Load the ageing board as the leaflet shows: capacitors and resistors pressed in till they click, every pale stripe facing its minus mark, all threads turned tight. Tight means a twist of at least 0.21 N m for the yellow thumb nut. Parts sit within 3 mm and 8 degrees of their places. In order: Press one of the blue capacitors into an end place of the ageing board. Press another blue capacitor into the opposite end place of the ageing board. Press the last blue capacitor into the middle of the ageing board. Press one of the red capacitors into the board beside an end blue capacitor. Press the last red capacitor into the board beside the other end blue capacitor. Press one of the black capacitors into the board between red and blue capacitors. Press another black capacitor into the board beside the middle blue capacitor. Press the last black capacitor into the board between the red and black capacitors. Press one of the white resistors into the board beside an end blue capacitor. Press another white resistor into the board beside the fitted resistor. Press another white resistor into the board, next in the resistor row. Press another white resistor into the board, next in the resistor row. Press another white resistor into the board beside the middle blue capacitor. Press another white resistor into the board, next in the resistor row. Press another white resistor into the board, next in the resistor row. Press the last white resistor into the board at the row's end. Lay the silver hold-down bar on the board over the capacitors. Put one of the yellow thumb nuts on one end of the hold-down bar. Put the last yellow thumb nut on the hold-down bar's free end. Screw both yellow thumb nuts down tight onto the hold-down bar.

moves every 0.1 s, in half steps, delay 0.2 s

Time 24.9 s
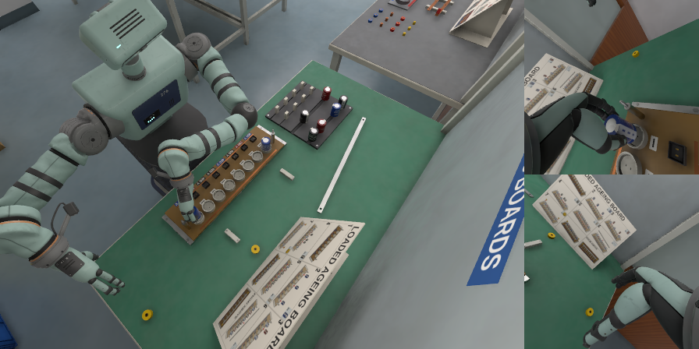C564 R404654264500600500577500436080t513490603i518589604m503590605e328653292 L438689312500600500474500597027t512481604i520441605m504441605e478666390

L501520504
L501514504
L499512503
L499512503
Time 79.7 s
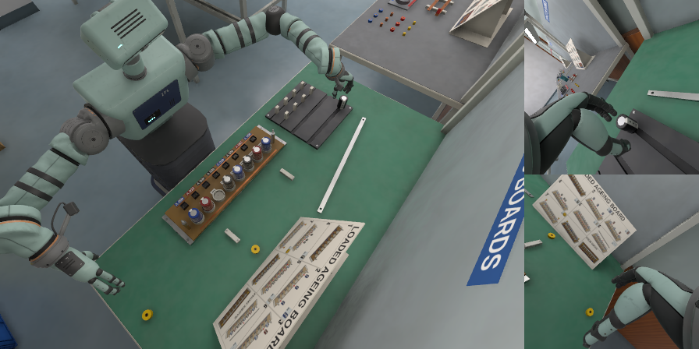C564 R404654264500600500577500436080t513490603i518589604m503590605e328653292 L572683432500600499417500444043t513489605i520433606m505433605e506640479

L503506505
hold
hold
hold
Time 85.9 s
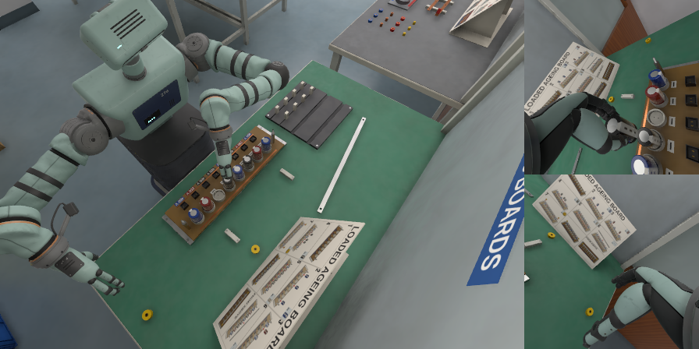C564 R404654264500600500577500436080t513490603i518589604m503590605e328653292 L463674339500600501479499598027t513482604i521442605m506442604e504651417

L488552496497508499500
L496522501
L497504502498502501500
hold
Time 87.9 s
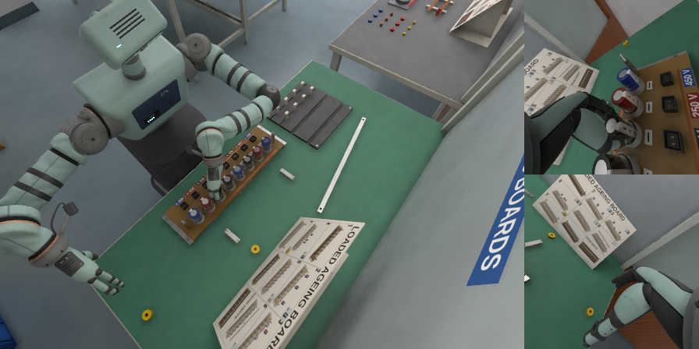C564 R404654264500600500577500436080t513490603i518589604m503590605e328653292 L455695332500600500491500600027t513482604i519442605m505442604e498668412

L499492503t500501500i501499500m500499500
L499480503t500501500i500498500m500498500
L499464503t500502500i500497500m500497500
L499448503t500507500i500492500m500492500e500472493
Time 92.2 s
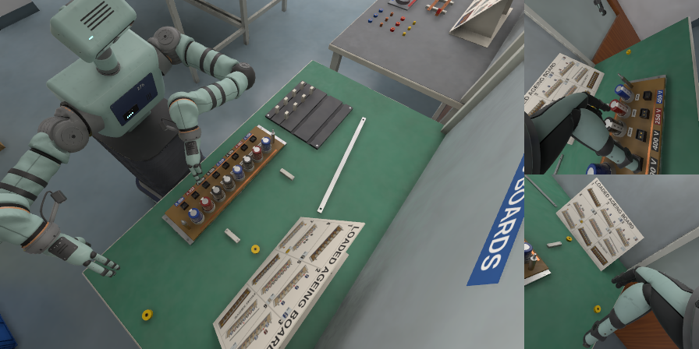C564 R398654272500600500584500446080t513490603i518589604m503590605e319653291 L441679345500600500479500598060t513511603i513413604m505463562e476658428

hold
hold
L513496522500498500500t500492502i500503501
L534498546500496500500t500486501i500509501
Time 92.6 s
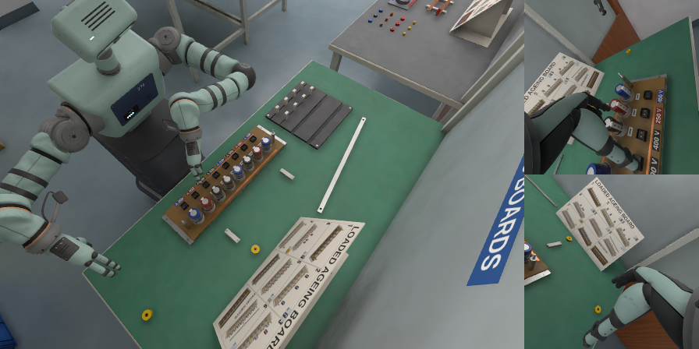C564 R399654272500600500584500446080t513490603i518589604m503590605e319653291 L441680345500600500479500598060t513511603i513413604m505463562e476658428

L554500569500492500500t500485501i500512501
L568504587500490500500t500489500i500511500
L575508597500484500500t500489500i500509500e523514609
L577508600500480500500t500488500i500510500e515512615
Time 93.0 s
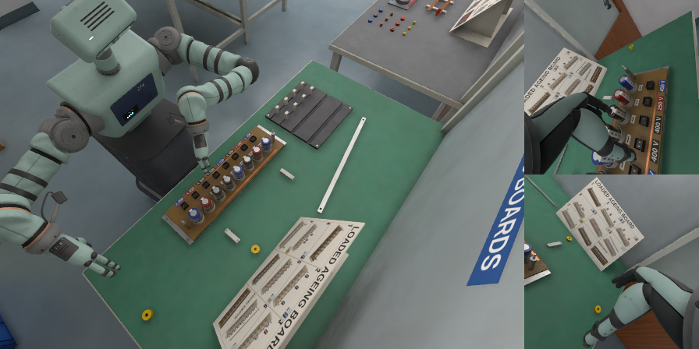C564 R399654272500600500584500446080t513490603i518589604m503590605e319653291 L448680354500600500475500597043t513499605i513422606m505463562e480658438

L579508601502474499500t500488500i500510500e505502618
L580510603503470501500t500490500i500510500e495494616
L580510603503468501500t500499499i500504499e486490616
L581512605502466499500t501488497i501515497m500500498e477488612
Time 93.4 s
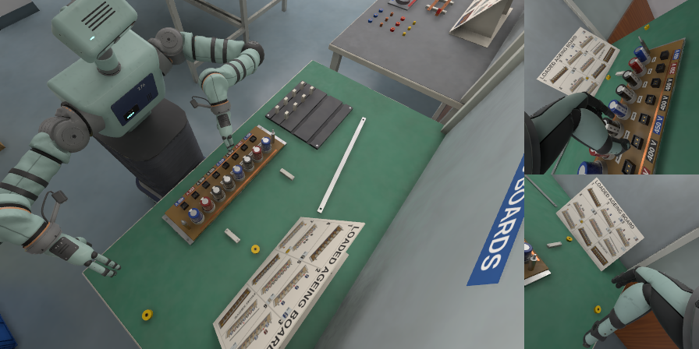C564 R399654272500600500584500446080t513490603i518589604m503590605e319653291 L465682375500600499461501592024t513485605i513434606m505463562e484660463

L580510603502466499500t500498500i500504500m500500501
L580512603501466502500t501492498i501509498m500500499
L582514602500472500500t499503501i499497501m500500501
L579516601502476499500
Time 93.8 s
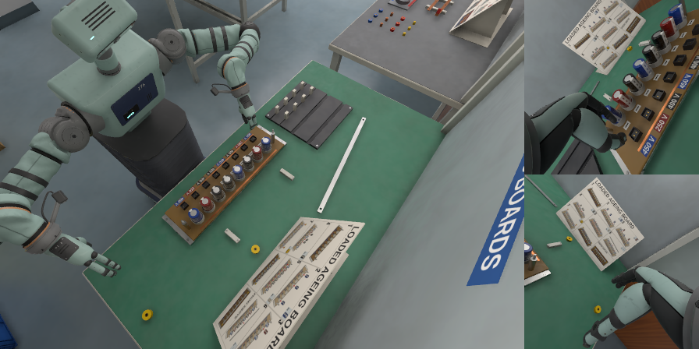C564 R399654272500600500584500446080t513490603i518589604m503590605e319654291 L483685397500600499440501580009t513476603i514446604m505463561e479656489

L575518597502482499500
L571520590502486499500
L554524569502490499500i500499500
L535524547
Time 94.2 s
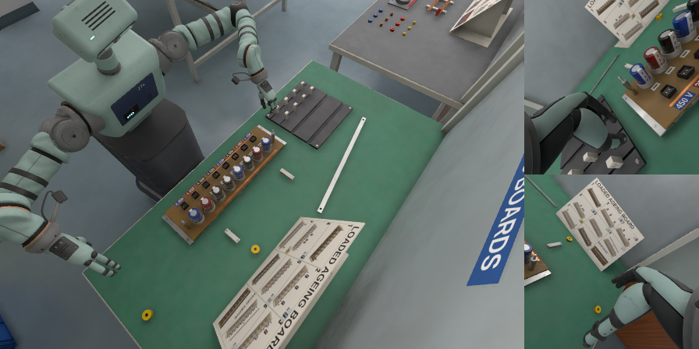C564 R399654272500600500584500446080t513490603i518589604m503590605e319653291 L500689419499600499427500568013t513479604i513443605m505463562e468648508

L517514525
L504502509499498498500
hold
hold
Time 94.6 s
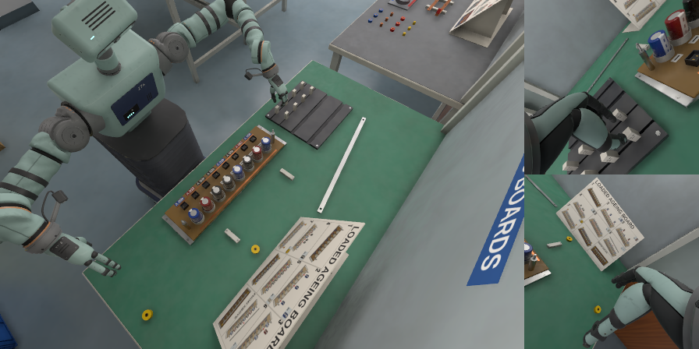C564 R399654272500600500584500446080t513490603i518589604m503590605e319653291 L509694430500600500424500565014t513479604i513443605m505463562e463643514

hold
hold
L496498500
hold
hold
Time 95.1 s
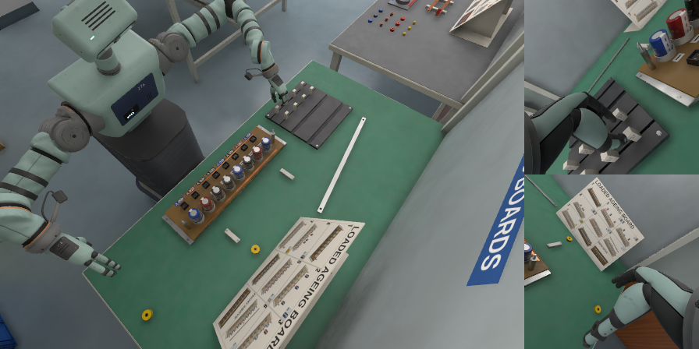C564 R399654272500600500584500446080t513490603i518589604m503590605e319653291 L510694430500600499423501564014t513479604i513443605m505463562e463643514

hold
L495510503501500502500
L493522504
L495526503500502500500
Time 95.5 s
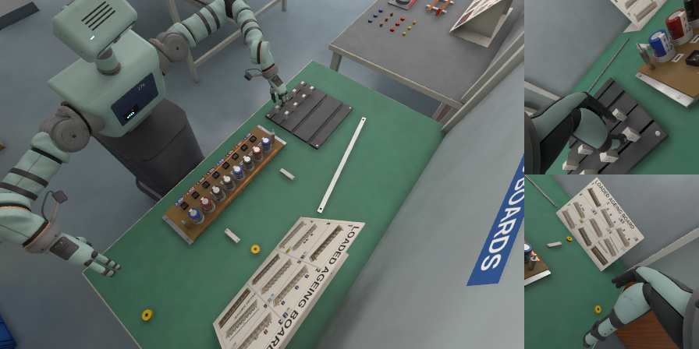C564 R399654272500600500584500446080t513490603i518589604m503590605e319653291 L509694430500600500423500564014t513479604i513443605m505463562e463643514

L496522502
L497516504
L499510503
hold
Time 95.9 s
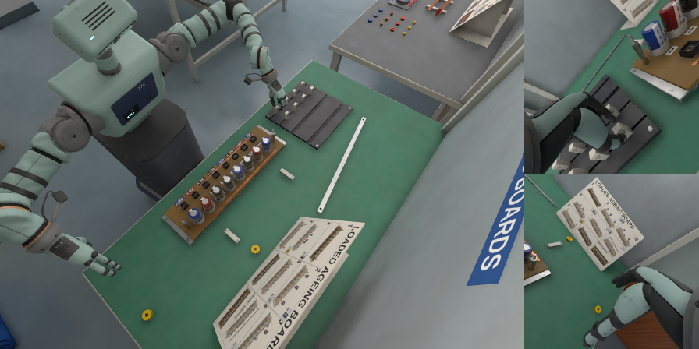C564 R399654272500600500584500446080t513490603i518589604m503590605e319653291 L508700430500600500424500565014t513479604i513443605m505463562e463646514

L498498501
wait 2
Lt500497500i500503500
Lt500495500i500505500
Li500505500
Lt500496500i500505500
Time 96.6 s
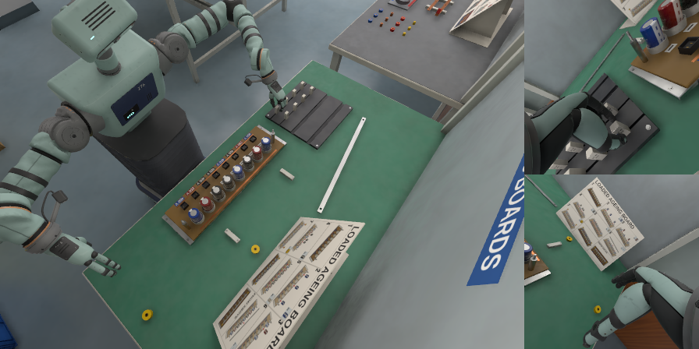C564 R399654272500600500584500446080t513490603i518589604m503590605e319653291 L508701430500600500424500565013t513479604i513443605m505463562e463647514

Lt500496500i500505500
Lt500496500i501505500
Lt500496500i501506500
Lt500499499i500503499
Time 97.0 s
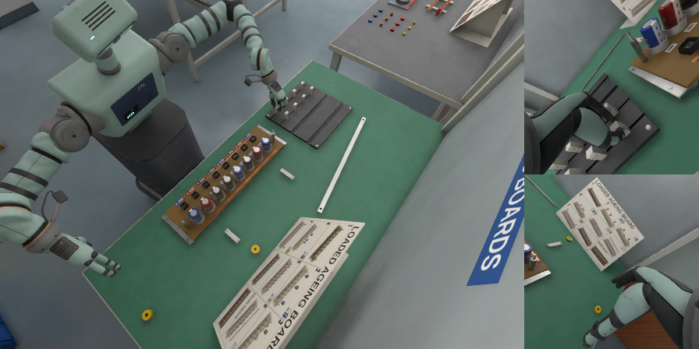C564 R399654272500600500584500446080t513490603i518589604m503590605e319653291 L508701430500600500424500565005t513474604i513449606m505463562e463647514

Lt501494498i501507497m500500499
Lt501489496i502511495m500500497
L498494501t501487496
L494474496i502510496m500500497
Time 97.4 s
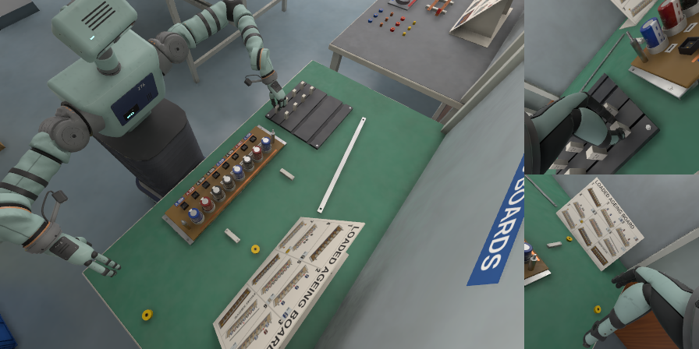C564 R399654272500600500584500446080t513490603i518589604m503590605e319653291 L508701430500600500424500565003t513473604i513452605m505463562e463647514

L483454484m500500497
L461454453
L438462424i501511496m500500497
L425470408
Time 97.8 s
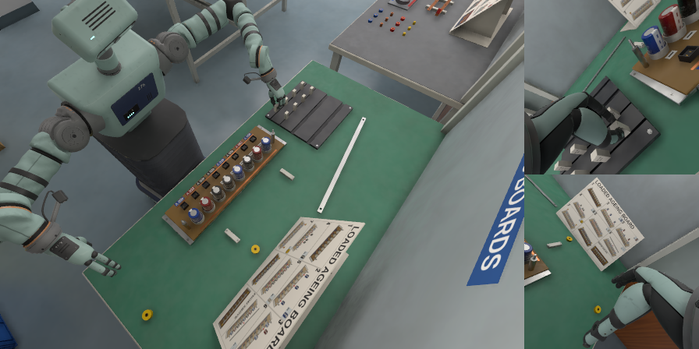C564 R399654272500600500584500446080t513490603i518589604m503590605e319653291 L507697428500600500424500565001t513472604i514452605m505463558e463645513

L422478401
L420484397500500500500t502489496m500500498
L418486398
L416488399
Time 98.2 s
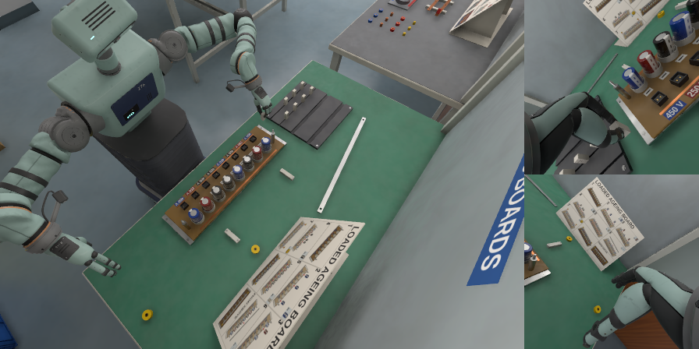C564 R399654272500600500584500446080t513490603i518589604m503590605e319653291 L492690409500600500424500565002t512472604i513452605m505463556e474655499

L417490401m500499498
L418492398
L418492398e500498357
L417494401e484496360
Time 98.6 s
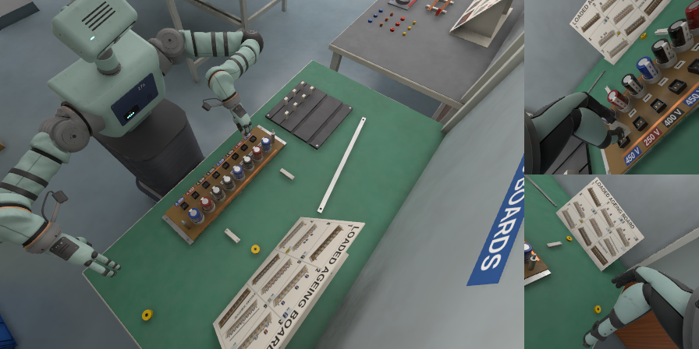C564 R399654272500600500584500446080t513490603i518589604m503590605e319653291 L474689386500600501424500565002t513472604i513452605m505463554e483658470

L417496401e472490367
L419494400e459490373
L419496400e449494380
L420498401e438498388
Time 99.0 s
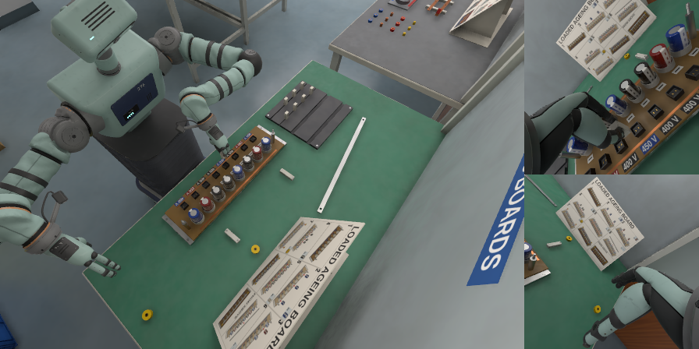C564 R399654272500600500584500446080t513490603i518589604m503590605e319653291 L456688363500600501424500565002t513472604i513452605m505462553e481655438

L420500401e428502395
L421502403e422506405
L429508410e420512419
L444514432e433516442
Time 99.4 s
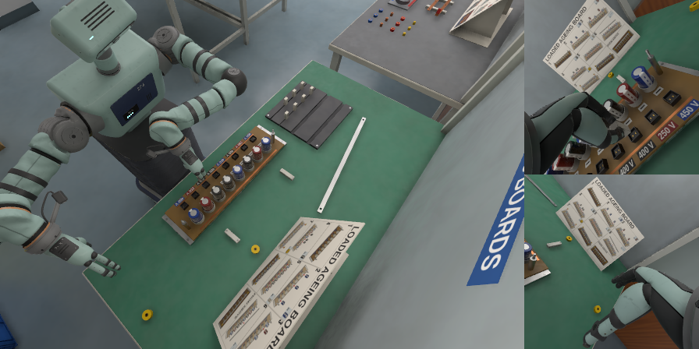C564 R399654272500600500584500446080t513490603i518589604m503590605e319653291 L438688340501600501424499564002t513472604i513452605m505462553e467652413

L463514456e454518467
L483508479
L498502496
hold
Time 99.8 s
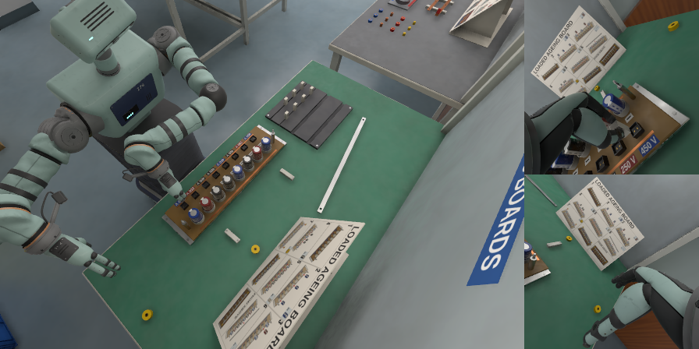C564 R398654272500600500584500446080t513490603i518589604m503590605e319653291 L425691324501600501424500565002t513472604i513452605m505462553e452654399

hold
L501496502
hold
L501502502499498498500
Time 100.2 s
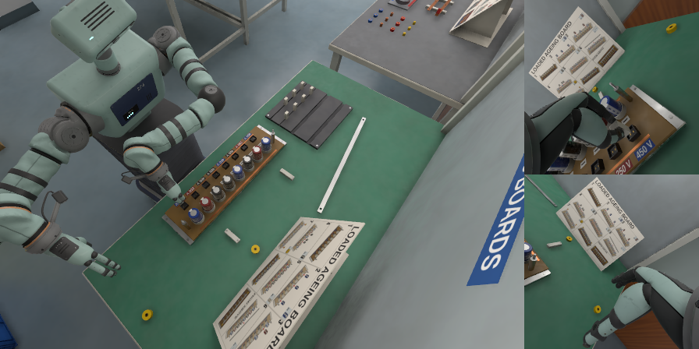C564 R399654272500600500584500446080t513490603i518589604m503590605e319653291 L425692323500600500424500565002t513472604i513452605m505462553e452655399

L503510501498494496500
L503514501498494496500
L501514502
L499512503
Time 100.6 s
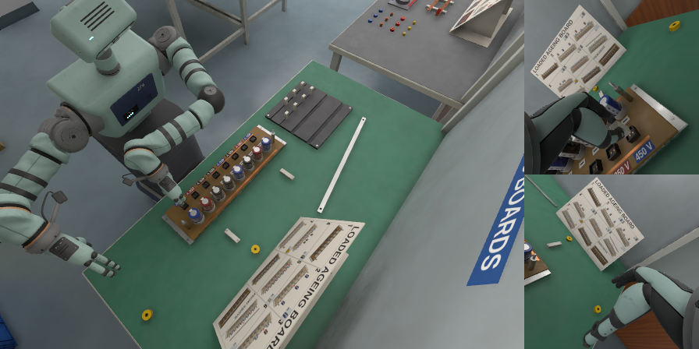C564 R399654272500600500584500446080t513490603i518589604m503590605e319653291 L425694323502600500422502563002t513472604i513452605m505462553e451655398

L499508503
L499504503
hold
hold
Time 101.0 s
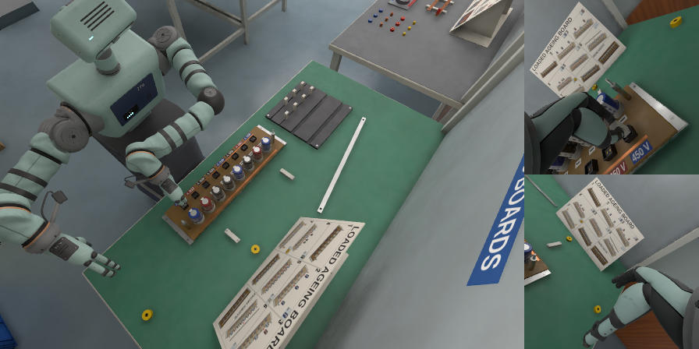C564 R398654272500600500584500446080t513490603i518589604m503590605e319653291 L425696323502600499422502562002t513471604i513452605m505462553e451657398

L498502505t503483494i503517493
Lt503478492i504521490
L499506503t503478491i504522489
L499510503i504522489
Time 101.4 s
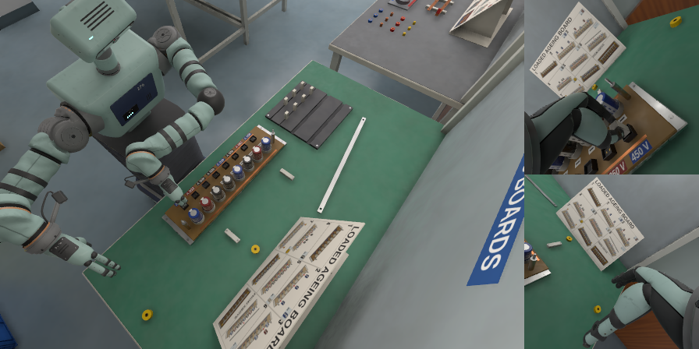C564 R399654272500600500584500446080t513490603i518589604m503590605e319653291 L425696323502600499422502562001t513471604i514452605m505462553e451657398

L499512503
L499512503
hold
hold
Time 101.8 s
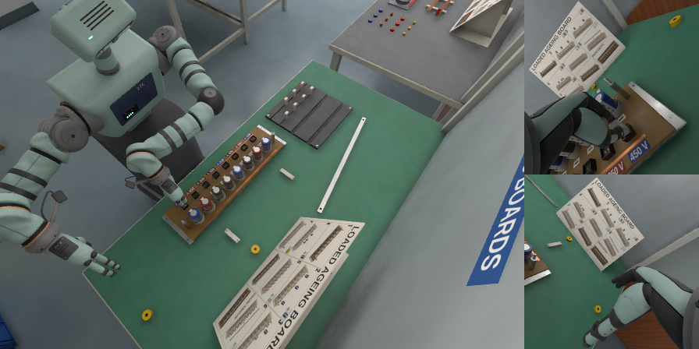C564 R398654272500600500584500446080t513490603i518589604m503590605e319653291 L425697323502600499422502562001t513470604i514452605m505462553e451658398

L499506503
hold
Lt503484494i503517493
L499502503t501494498i501506498
L501500502t500501500i500499500
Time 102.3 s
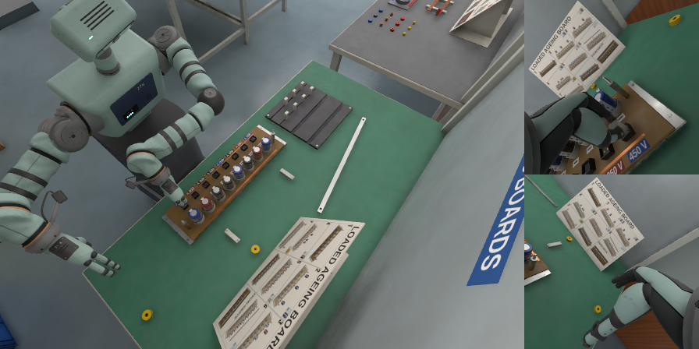C564 R398654272500600500584500446080t513490603i518589604m503590605e319653291 L425698323502600499422502562001t513470604i514452605m505462553e450658398

L501496502t500501500i500499500
L499488503t500501500i500498500
L503466505499500503500t500501500i500498500
L509446513500500504500t501505500i500494500m500500501
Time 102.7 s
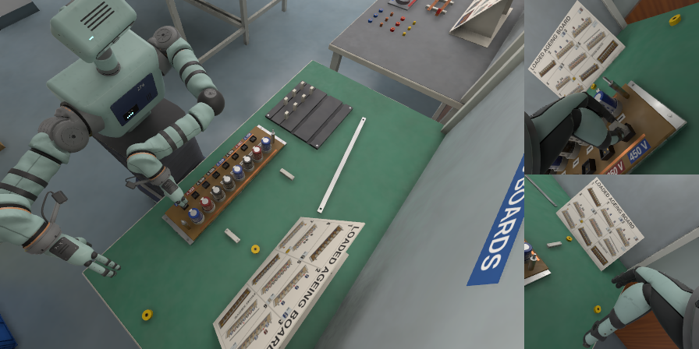C564 R399654272500600500584500446080t513490603i518589604m503590605e319653291 L425697323502600499422502562004t512473604i513450605m505462553e451658398

L537442542t501507500i500493500m500499503
L565446573t500505500i499494500m500500504
L583462591m500501506
L589476599503500501500m500501504
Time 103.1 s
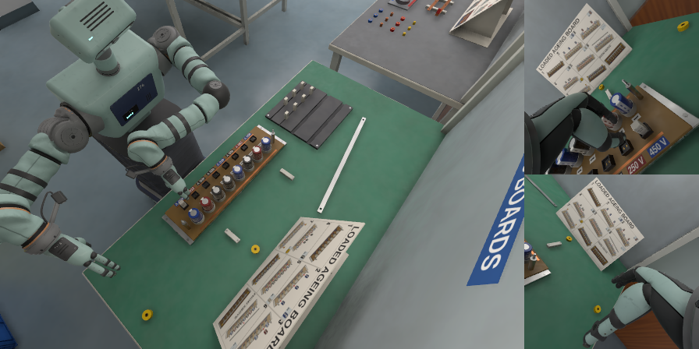C564 R398654272500600500584500446080t513490603i518589604m503590605e319653291 L431687329500600499422501562013t513478604i513444605m505462555e456653401

L591486602m500500503e573510602
L593490601m500500502e563520609
L593496601e553522616
L593498601m500500502e541524623
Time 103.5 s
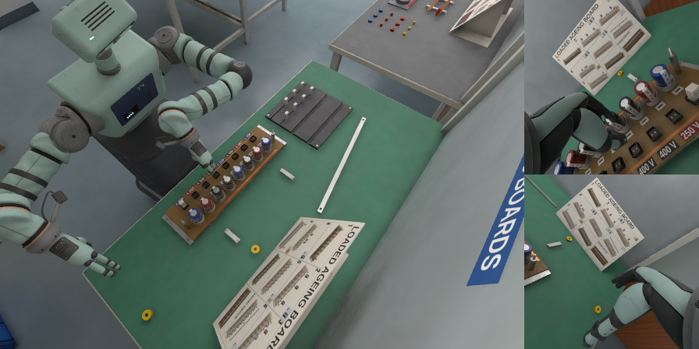C564 R399654272500600500584500446080t513490603i518589604m503590605e319653291 L450683350500600499422500563014t512479604i513442605m505463559e474651422

L593500601e529526626
L594502603502500499500e517526628
L594506603m500501501e505526627
L593506601e493520624
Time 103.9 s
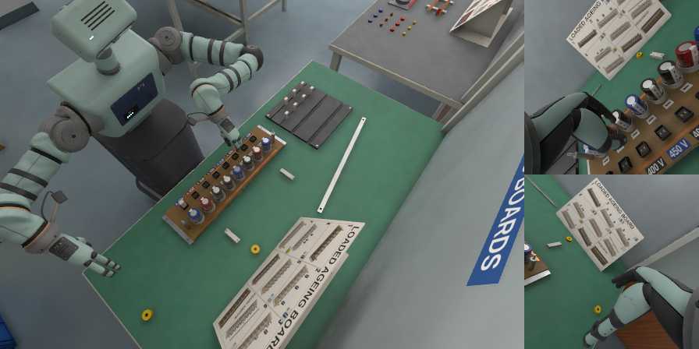C564 R399654272500600500584500446080t513490603i518589604m503590605e319653291 L471683371500600499422500563014t512480604i513442605m505463561e483656449

L593506601e482514616
L593506601502502499500
L590510600
L590514600
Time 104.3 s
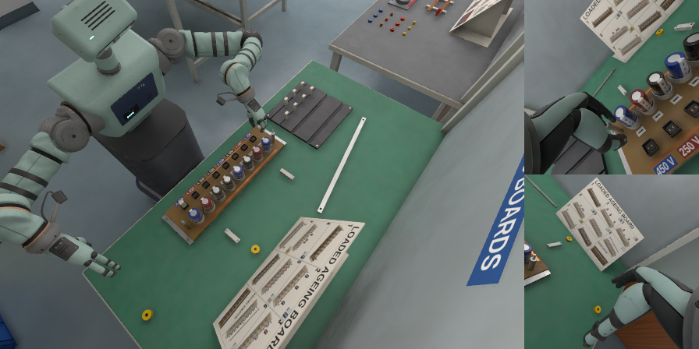C564 R399654272500600500584500446080t513490603i518589604m503590605e319653291 L491684393500600499422500563014t512480604i513442605m505464562e482660477

L588520597
L582524589
L560530566
L537532544e487518518
